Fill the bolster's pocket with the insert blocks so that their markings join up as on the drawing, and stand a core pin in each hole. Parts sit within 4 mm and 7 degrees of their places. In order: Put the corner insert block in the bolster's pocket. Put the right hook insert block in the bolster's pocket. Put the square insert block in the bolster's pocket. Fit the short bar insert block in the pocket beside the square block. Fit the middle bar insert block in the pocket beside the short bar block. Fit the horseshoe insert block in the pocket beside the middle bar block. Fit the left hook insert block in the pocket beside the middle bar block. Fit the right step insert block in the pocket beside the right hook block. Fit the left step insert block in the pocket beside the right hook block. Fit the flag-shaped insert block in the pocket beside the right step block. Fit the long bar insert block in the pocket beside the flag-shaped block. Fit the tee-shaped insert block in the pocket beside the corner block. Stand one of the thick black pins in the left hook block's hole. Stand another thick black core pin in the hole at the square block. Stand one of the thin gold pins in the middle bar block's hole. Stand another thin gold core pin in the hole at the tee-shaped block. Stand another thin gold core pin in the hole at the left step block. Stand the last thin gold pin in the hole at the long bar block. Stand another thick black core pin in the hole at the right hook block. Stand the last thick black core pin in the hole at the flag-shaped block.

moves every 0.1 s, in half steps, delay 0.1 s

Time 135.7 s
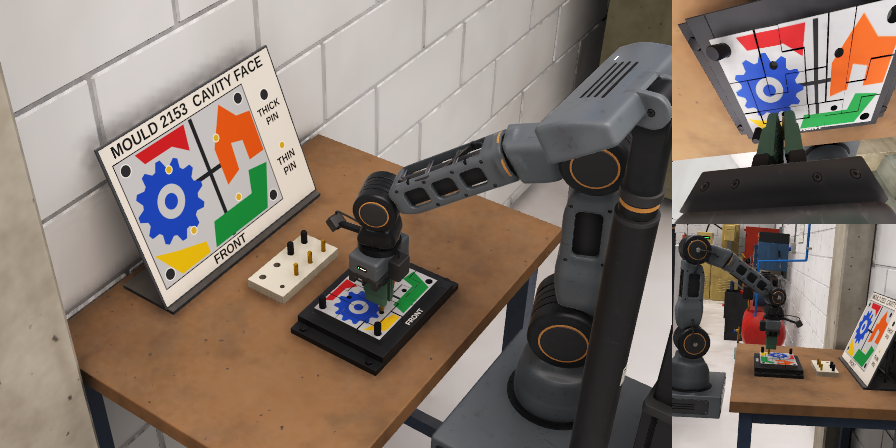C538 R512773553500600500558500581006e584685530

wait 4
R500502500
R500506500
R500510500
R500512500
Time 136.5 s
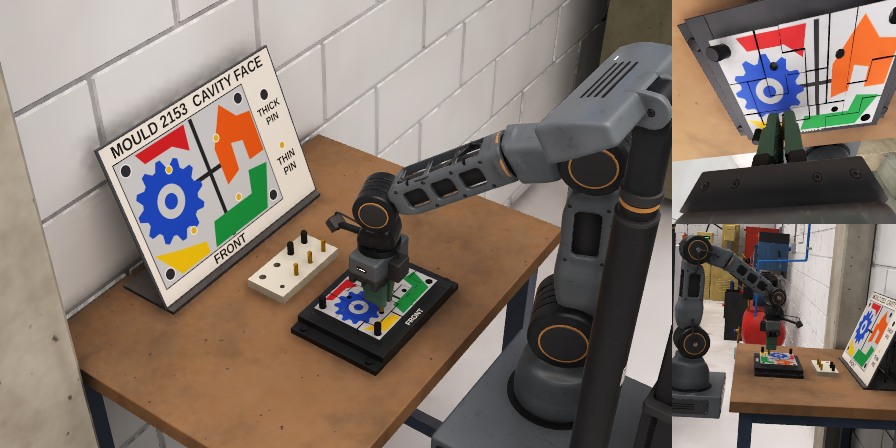C538 R512774553500600500558500581006e584685530

R500510500
R500510500
R500510500
R500510500
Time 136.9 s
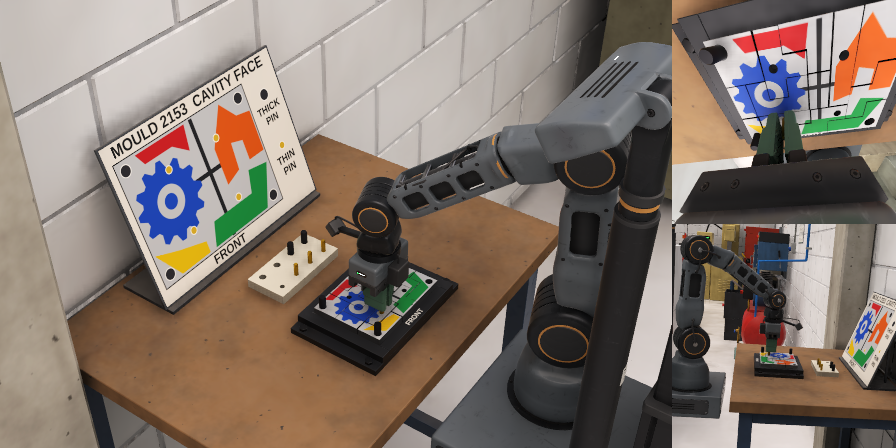C538 R512776553500600500558500581006e583685531

R500508500
R500506500
R500504500498500500510
R500502500498500500509
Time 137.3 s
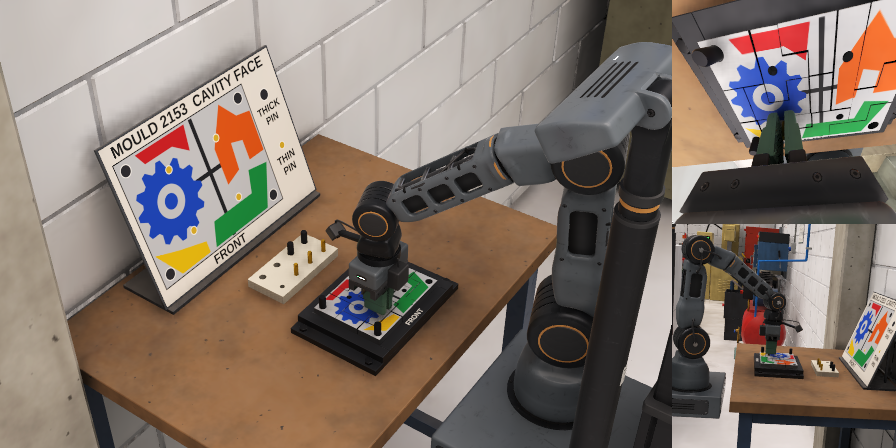C538 R512778553500600500558500581006e582685531

hold
hold
hold
hold
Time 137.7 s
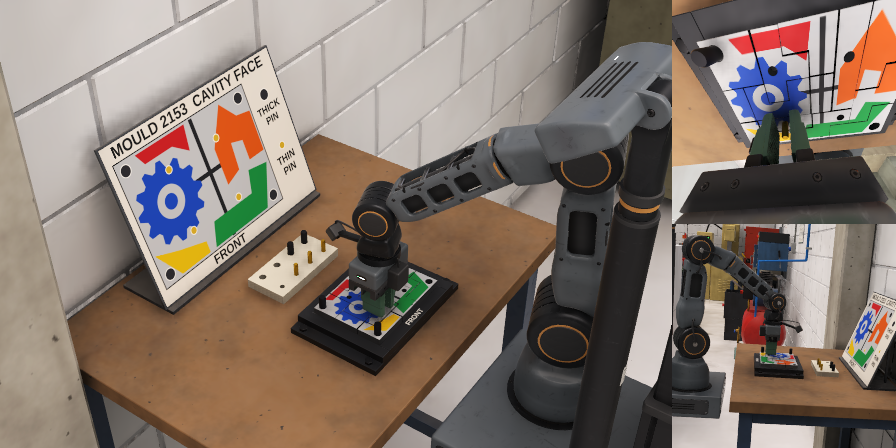C538 R512778553500600499558500581015e582685531

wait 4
R500492500
R500482500
R500464502
R496452504500500500506
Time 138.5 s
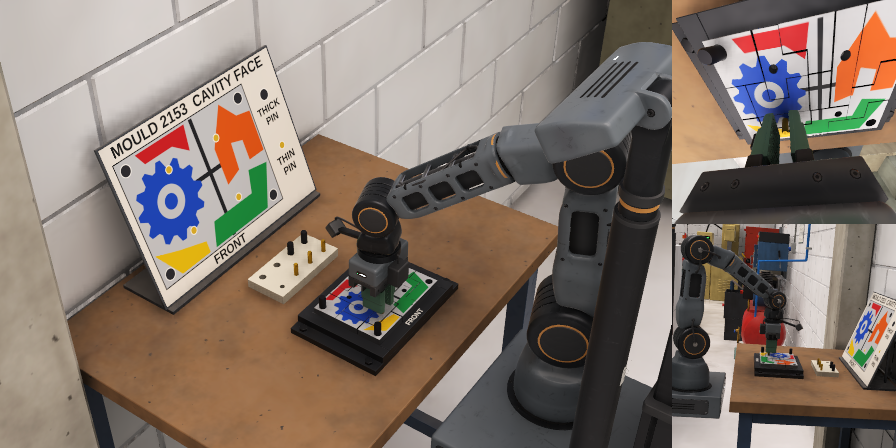C538 R512774553500600499558500581015e584685530

R483456515
R466468530
R445484548502502500500
R430496559
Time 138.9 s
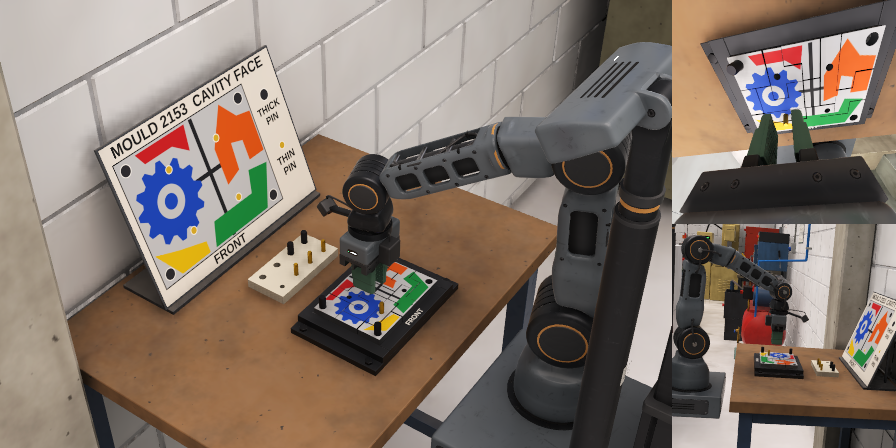C538 R505767559500600500559500581021e579685532

R420504565
R418510570
R418524570
R420540567
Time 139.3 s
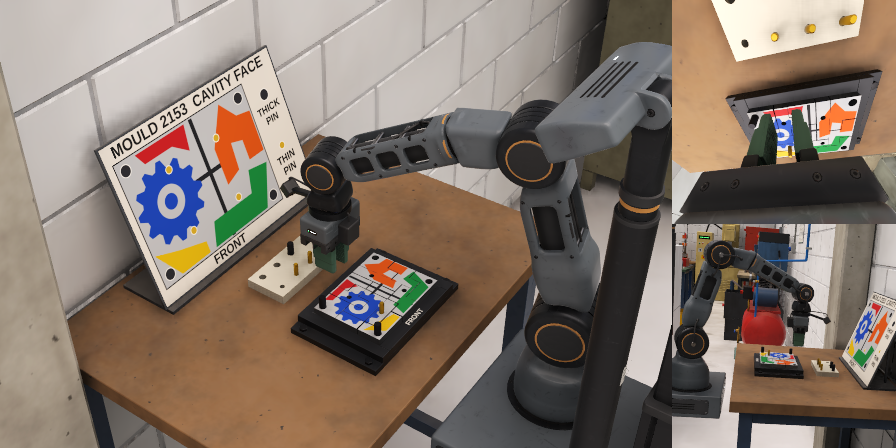C538 R489769573501600500559500581021e561689541

R428546561
R443540548
R464526530
R481512515
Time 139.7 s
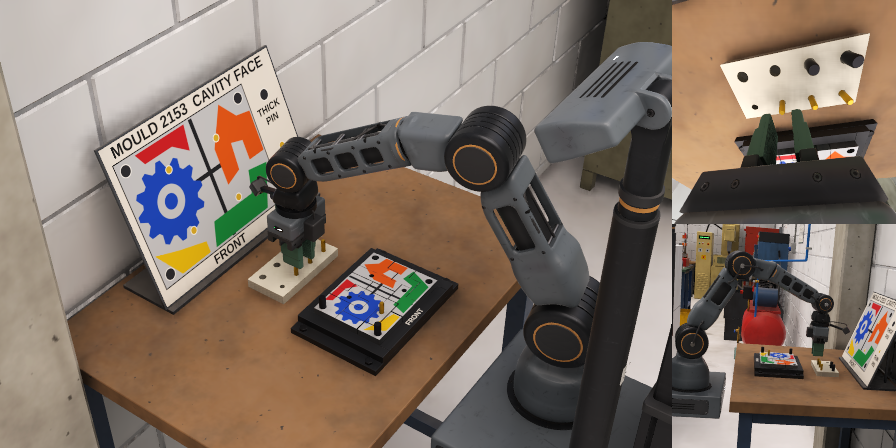C538 R477777583501600500559500581021e548696548

R494502504
R498500502
hold
hold
hold
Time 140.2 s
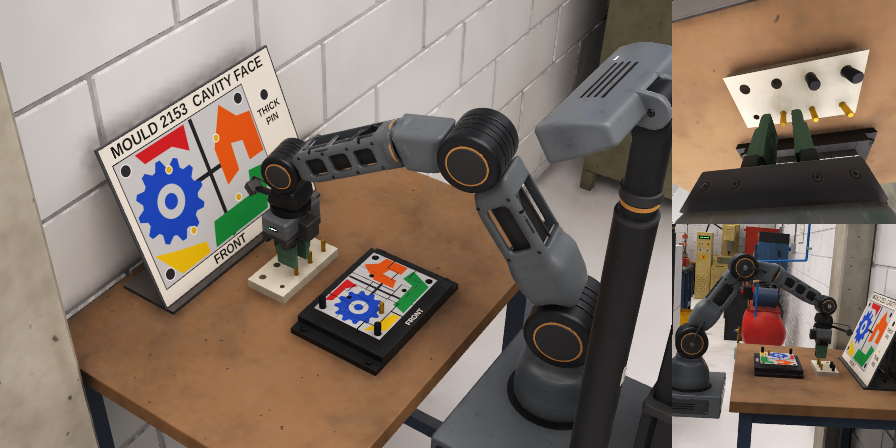C538 R476777584500600500559500581021e547697549

R500506498
R498512498
R498516500
R498516500
R500514500
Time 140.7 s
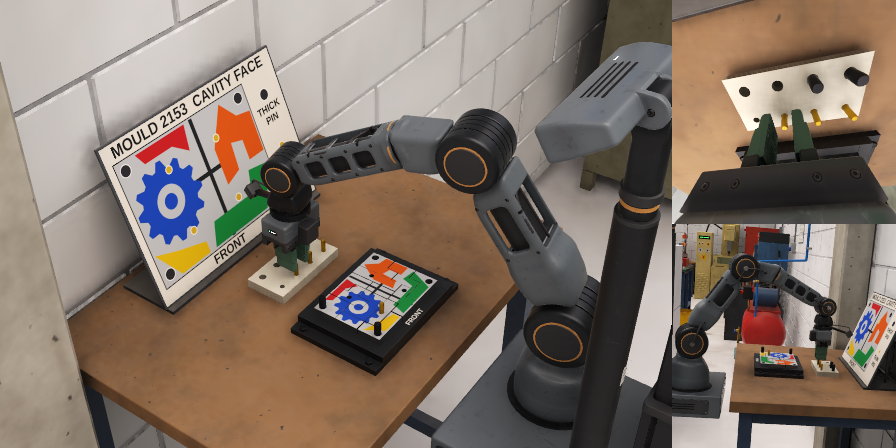C538 R475780584500600500559500581021e546697549

R500514500500500500494
R500512500
R498508500
hold
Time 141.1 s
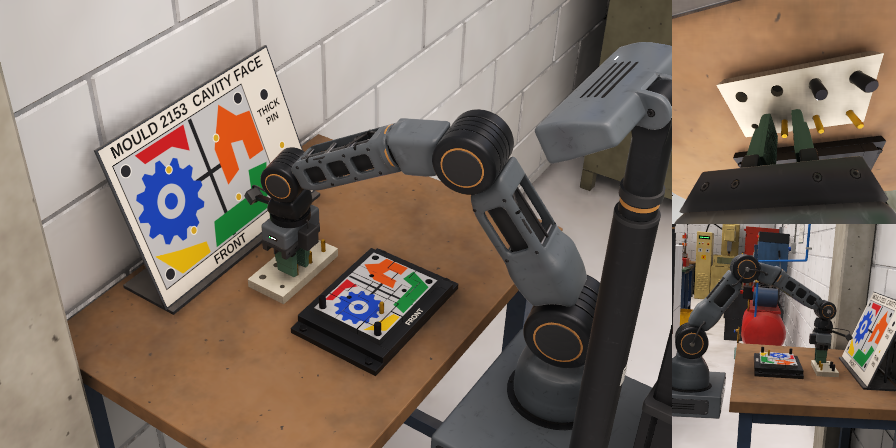C538 R475783584500600500559500581021e545698550

hold
R500500500500500500485
hold
hold
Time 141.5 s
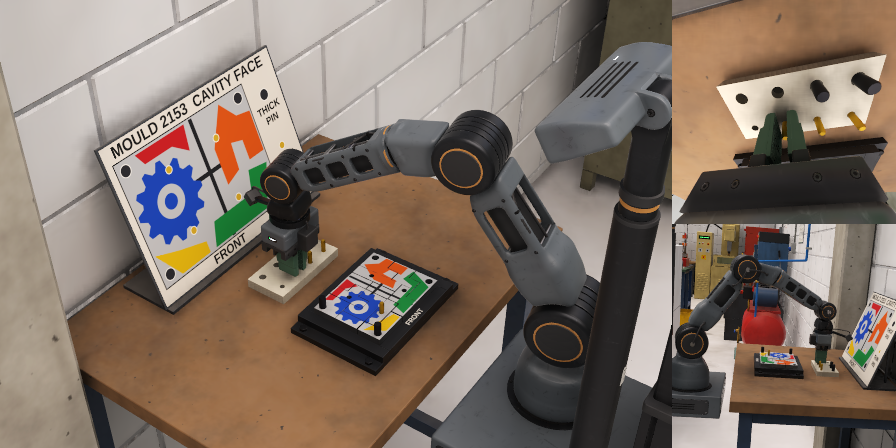C538 R475783584500600500559500581007e545698550

hold
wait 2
R500494500
R502484500
R504468498
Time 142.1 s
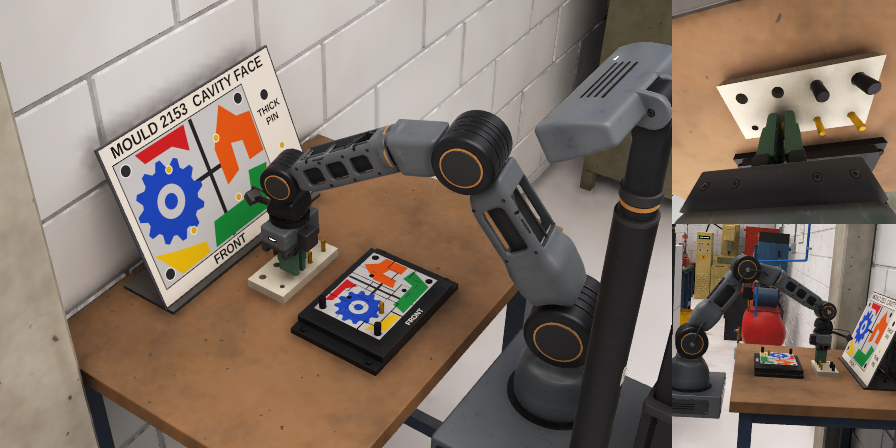C538 R475782584500600500559500581006e545698550

R506456496
R517458485
R530470472
R547486457
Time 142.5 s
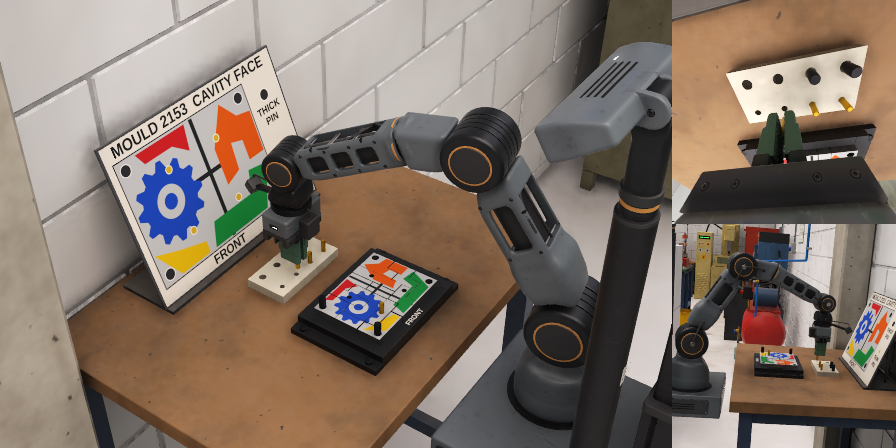C538 R478774582500600500559500581006e551694546

R559496446
R566500439
R566500439
R559500450498500500500
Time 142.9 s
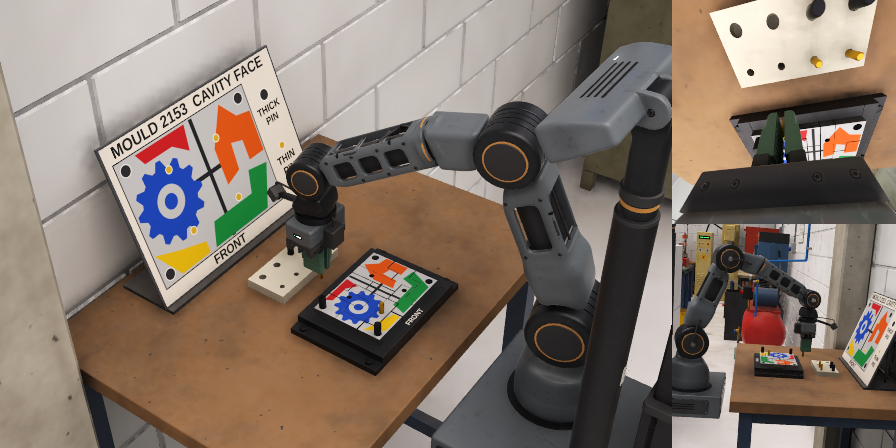C538 R490773570500600500559500581006e563688539

R545500461
R528500474
R513500487
R504500496
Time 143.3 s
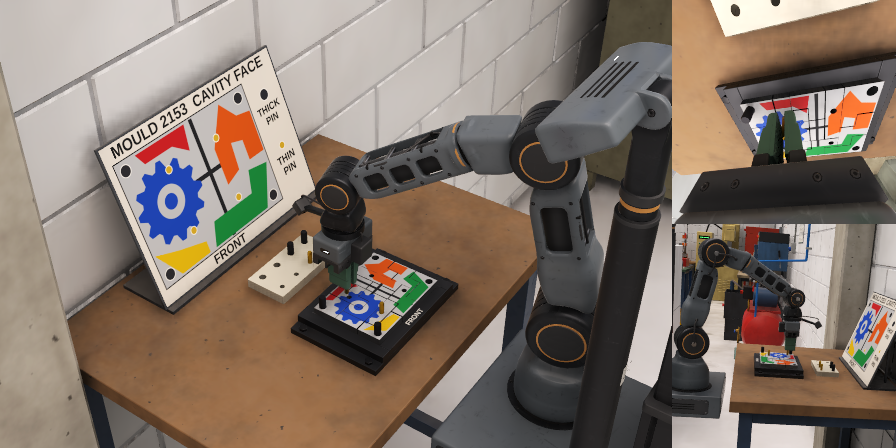C538 R498773563499600500559500581006e570686536

hold
R500500500
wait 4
R500502500
R500506500502500500500
R500510502
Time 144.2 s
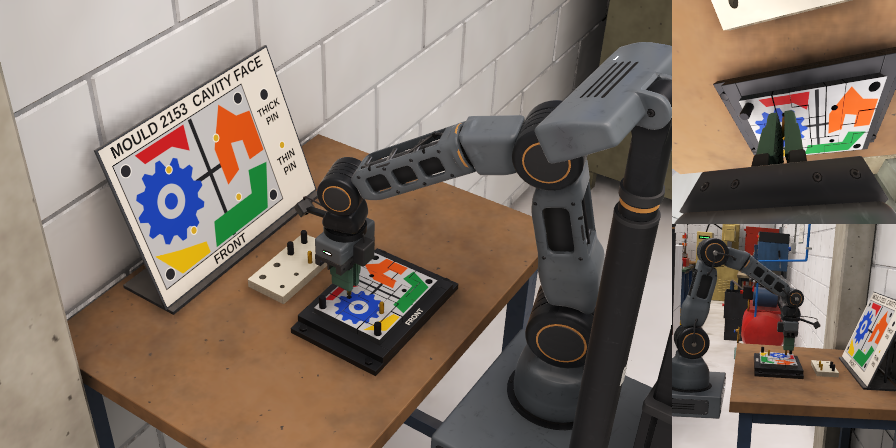C538 R498773563500600500559501581006e570686536

R500512500
R500512500
R500510500
R500510500
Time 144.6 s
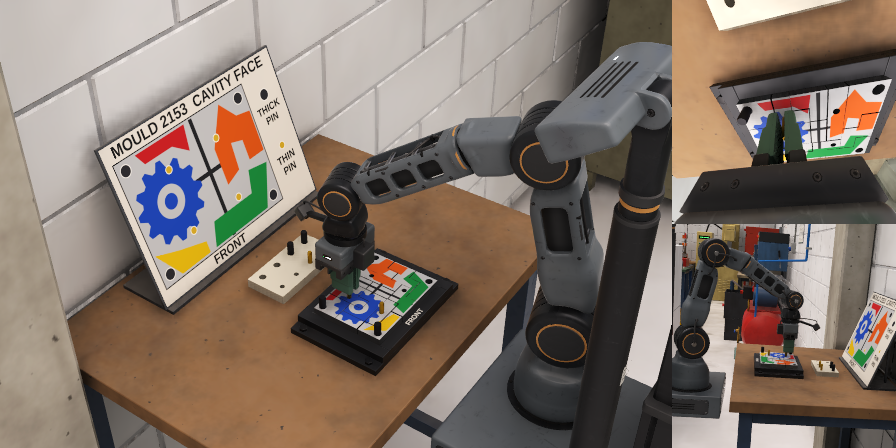C538 R498776563500600501559500581006e569687536

R500510500
R500508500
R500506500
R500504500500500500510
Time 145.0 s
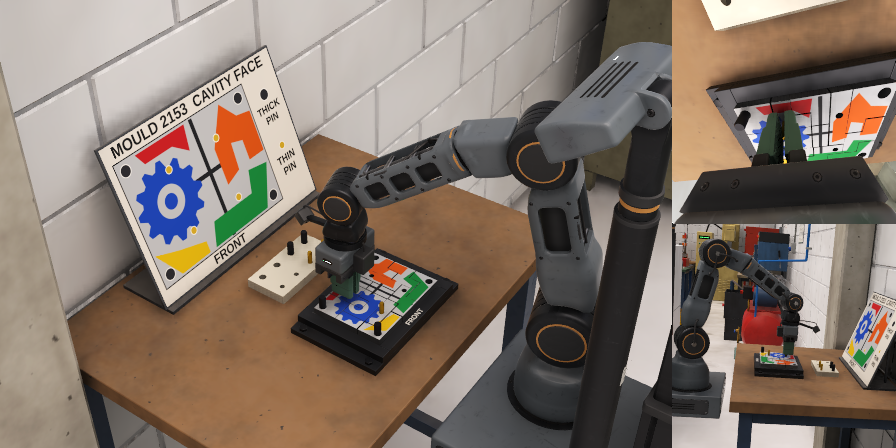C538 R498778563500600501559500581006e568687536

R500502500500500500509
hold
hold
hold
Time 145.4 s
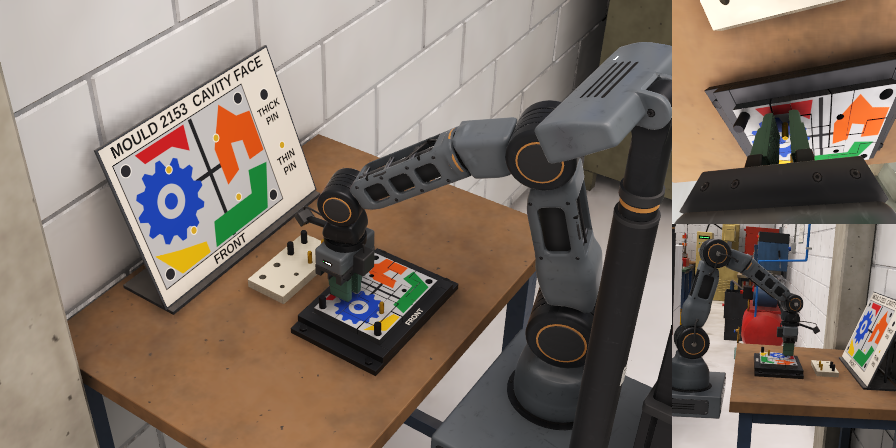C538 R498778563500600501559500581015e568687536

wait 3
R500494500
R500484500
R500464502
R496450506500500500506
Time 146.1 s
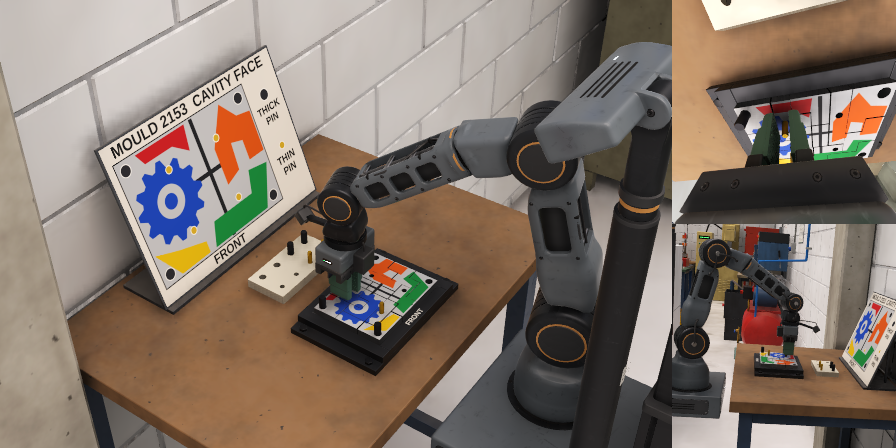C538 R498776563500600501559500581015e570686536

R489454521
R478470536
R466488556
R457504573
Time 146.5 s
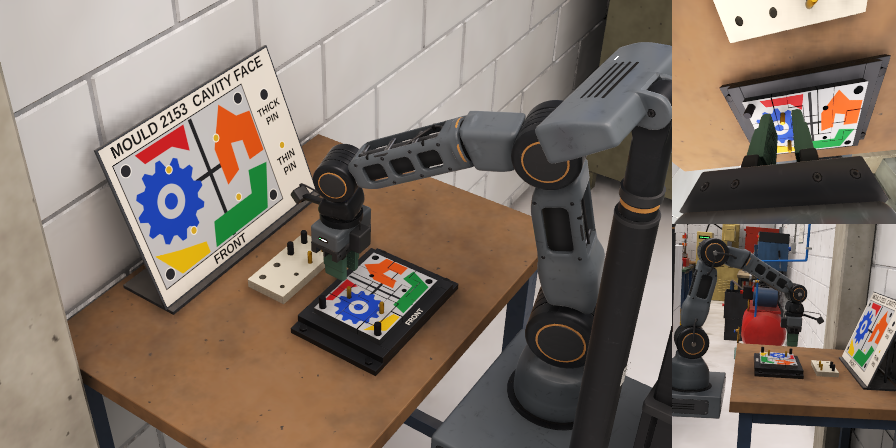C538 R495767568500600500559500581021e567687538

R451526583
R450542586500500500500
R455546575
R464540561500500500500
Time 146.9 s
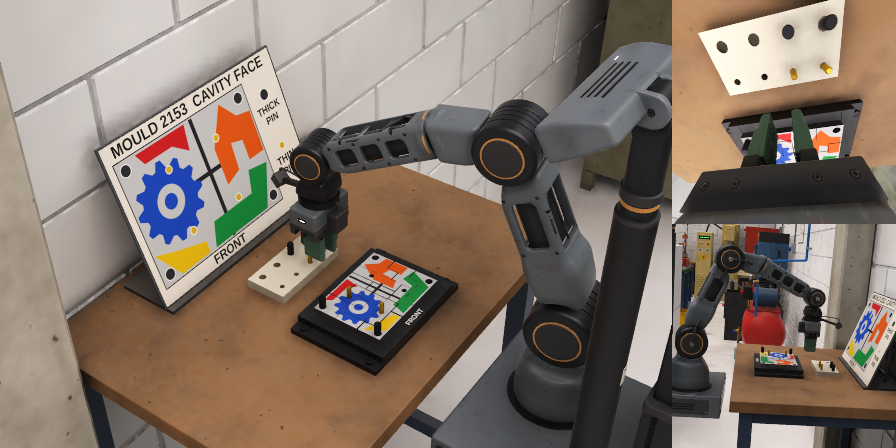C538 R485773585500600500559500581021e553693548

R478524536
R489512519
hold
R500500502
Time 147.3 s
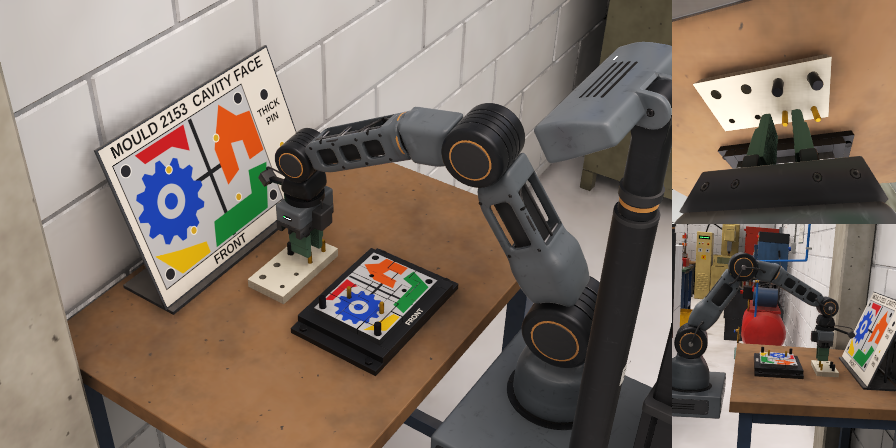C538 R481778592500600499559500581021e549696551

hold
R500500500
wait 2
R500508500
R500516500
R500520498
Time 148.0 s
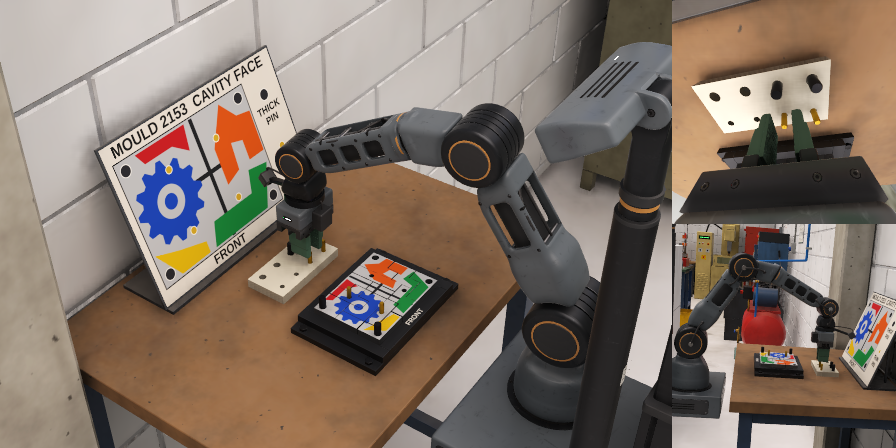C538 R481779592500600500559500581021e549697552

R500518498500500500494
R500514500
R500510500
R500504500
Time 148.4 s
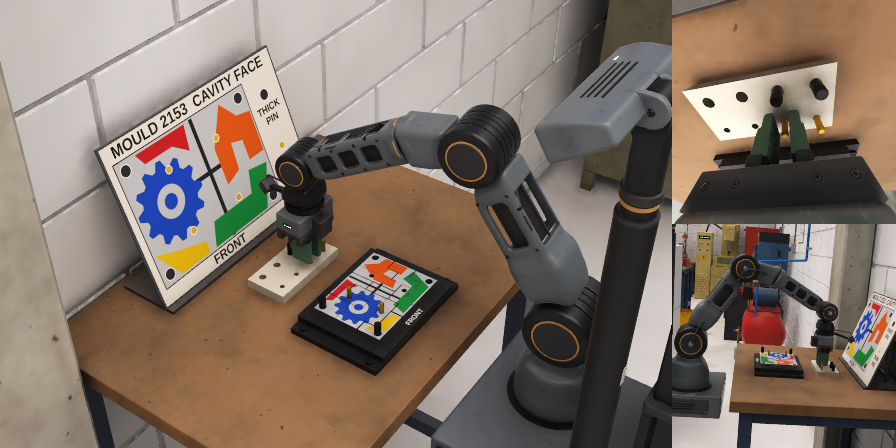C538 R481783592500600500559500581015e548697552

hold
R500500500500500500485
hold
hold
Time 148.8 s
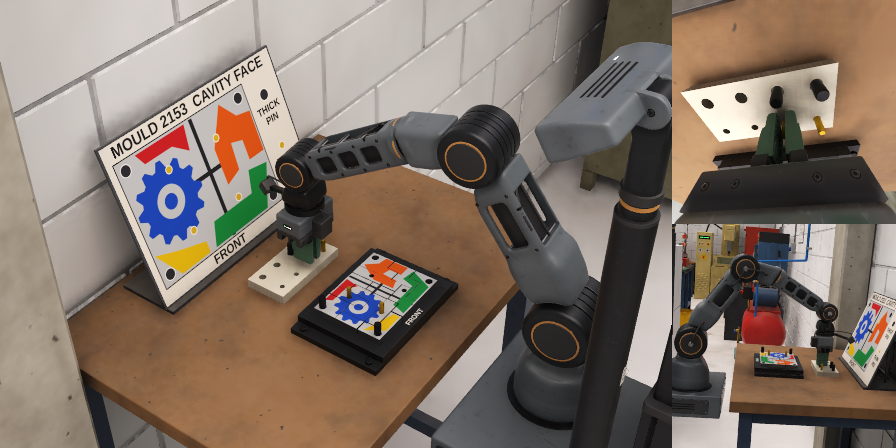C538 R481783592500600500559500581007e548697552

hold
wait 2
R500492500
R500482500
R504466498
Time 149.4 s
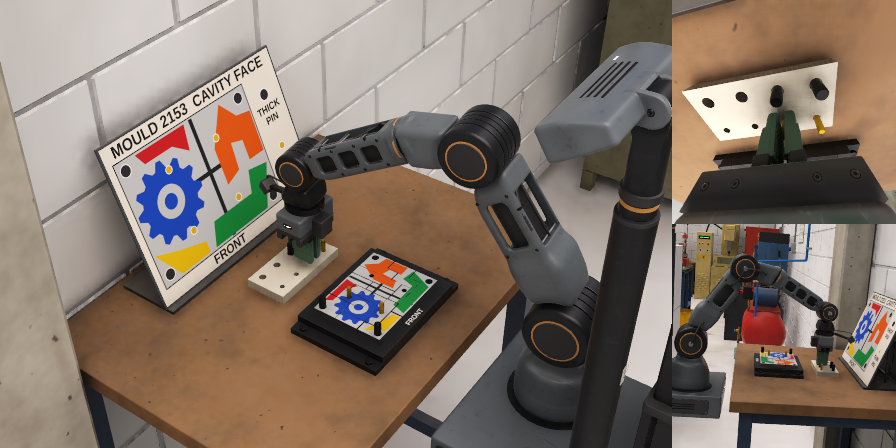C538 R481782592500600500559500581006e548697552

R510456495
R523458486
R542474475
R563488460
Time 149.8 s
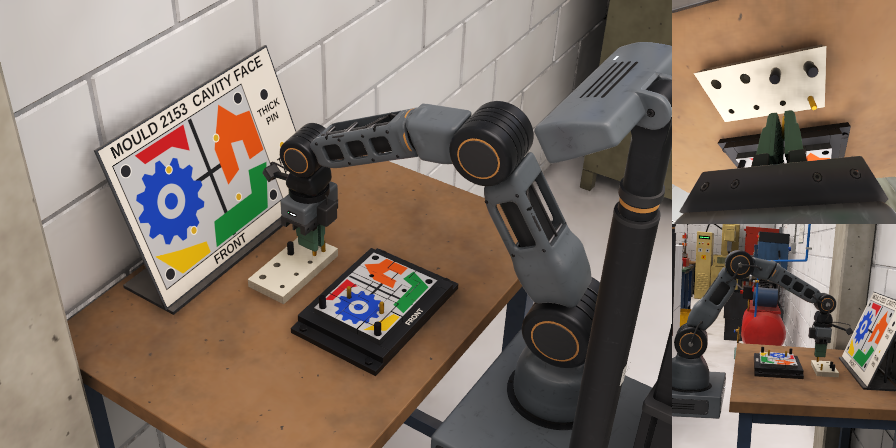C538 R485774590500600500559500581006e552695550

R581496450
R589500446
R591500446
R590500444
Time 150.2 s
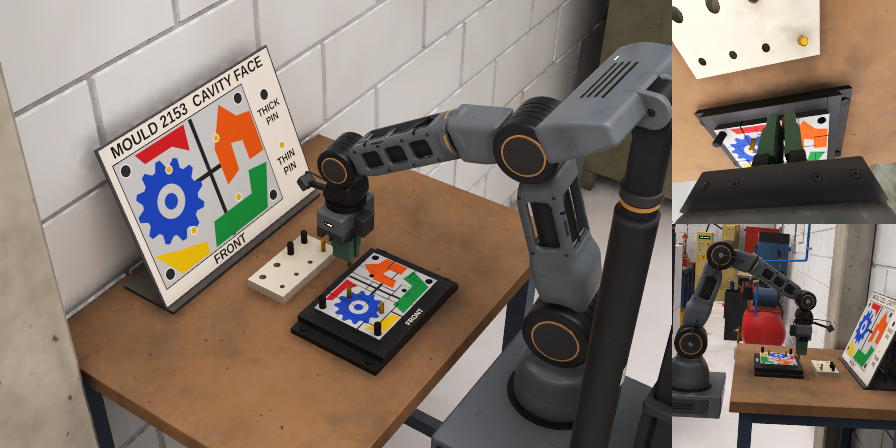C538 R503773578500600500559500581006e570687539

R588500444
R575500453
R562500464
R539500477
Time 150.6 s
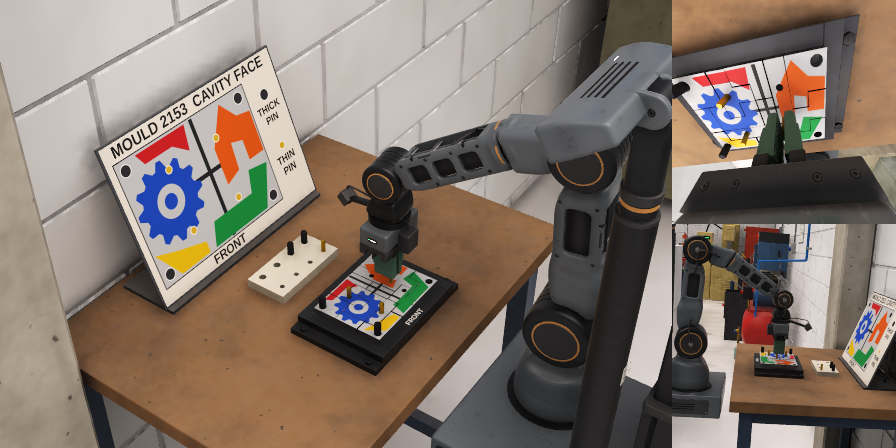C538 R518773569500600500559500581006e582685531

R519500489
R506500496
hold
R500500500
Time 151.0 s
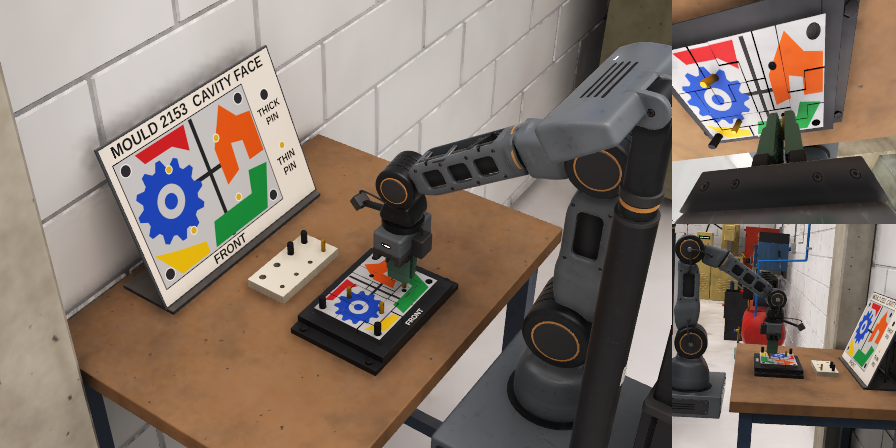C538 R522773567500600500559500581006e588685528

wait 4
R500502500
R500506498
R502510498
R502512498
R500510500
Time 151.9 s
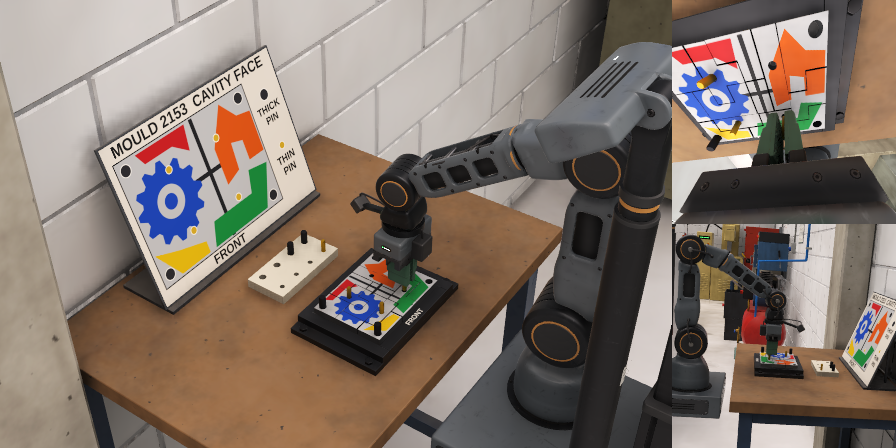C538 R522775566500600500559500581006e587685529

R500510500
R500512500
R500512500
R500510500
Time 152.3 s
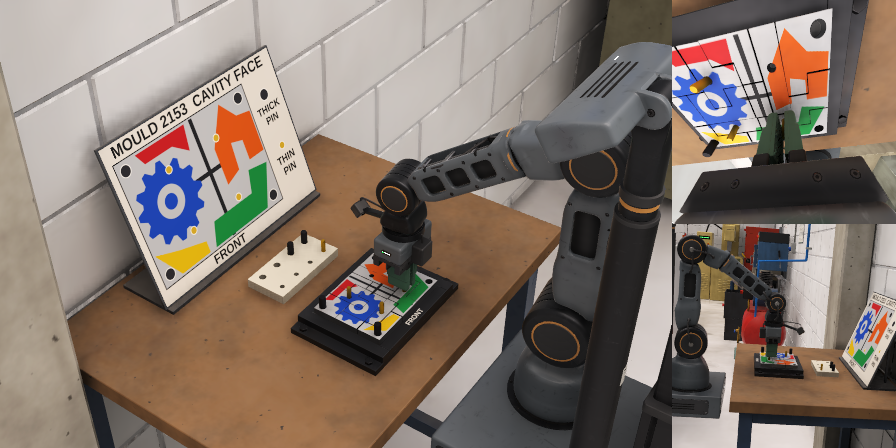C538 R522777566500600500559500581006e586685529

R500506500
R500504500500500502510
R500502500500500502509
R500500500500500500500
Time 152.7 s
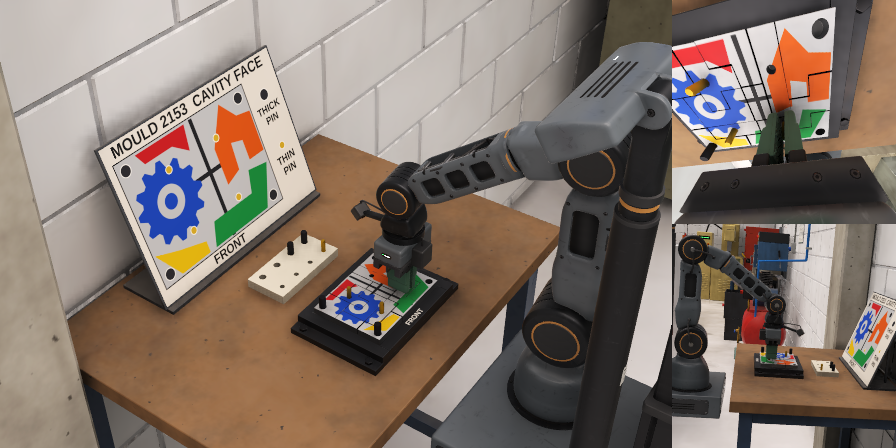C538 R522778566499600500559500581007e586685529

hold
R500500500
hold
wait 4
R500492500
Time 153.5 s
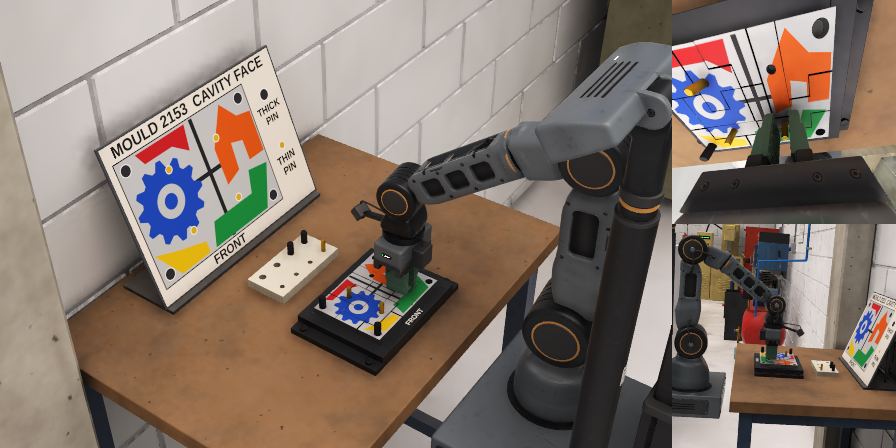C538 R522778566500600500559500581015e586685529

R500482500
R498464502
R494452504500500500506
R483454517
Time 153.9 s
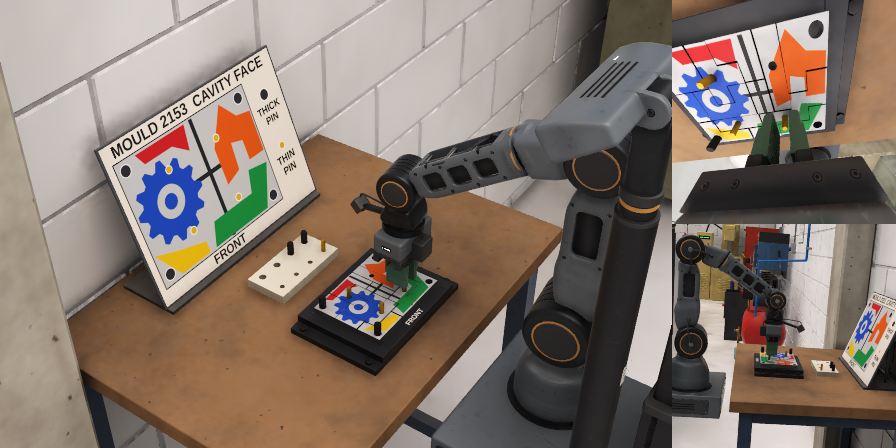C538 R522773567500600500559500581015e587685529

R468468532
R447486552
R432496565
R423504573
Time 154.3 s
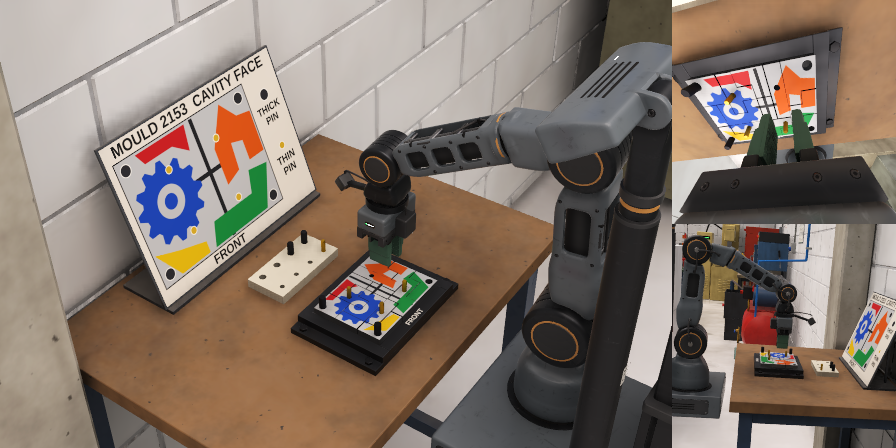C538 R512767576500600500559500581021e578685534

R421508575
R419524576
R423540573
R432546565
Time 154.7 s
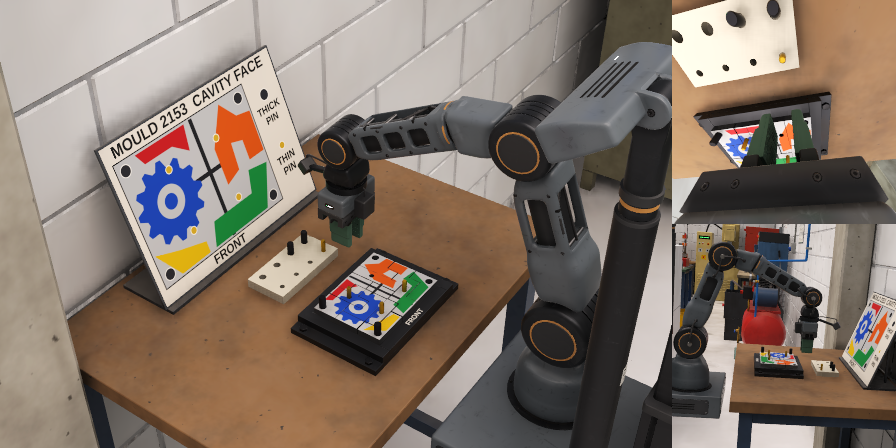C538 R495772592500600499559500581021e560691547

R445540554
R466526534
R483512517
R494502504
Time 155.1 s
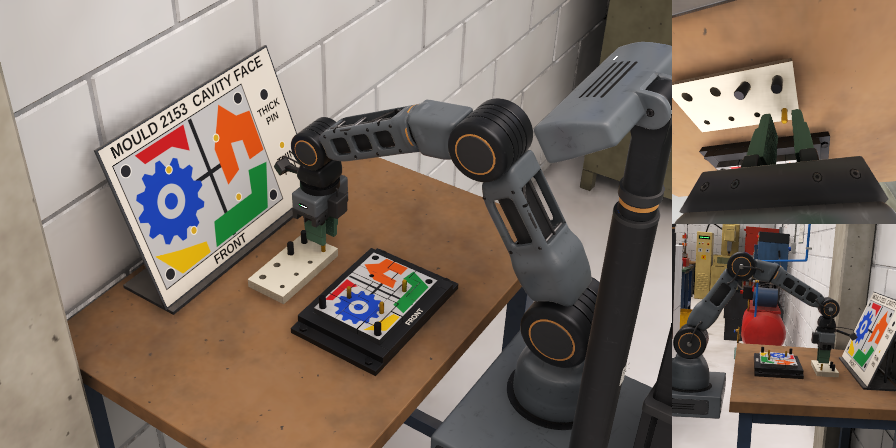C538 R487777600500600499559500581021e551696554

hold
hold
R500500500
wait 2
R500510500
R500518500
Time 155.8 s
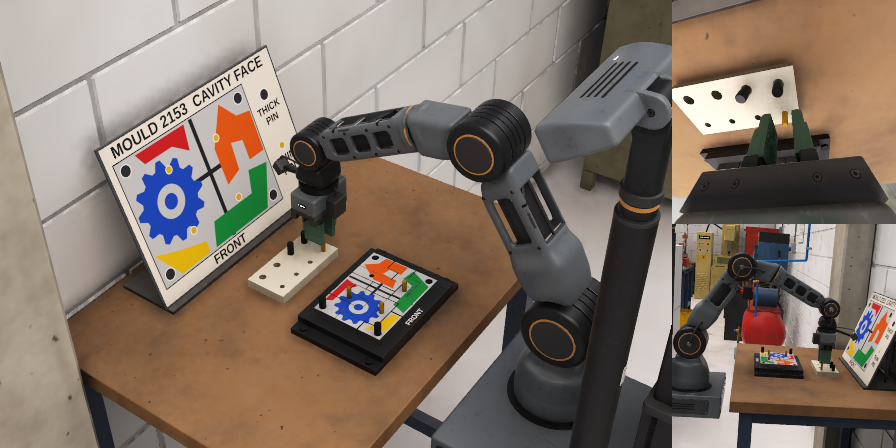C538 R487778600500600500559500581021e551696554

R500522500
R500520500500498500494
R500514500
R500508500
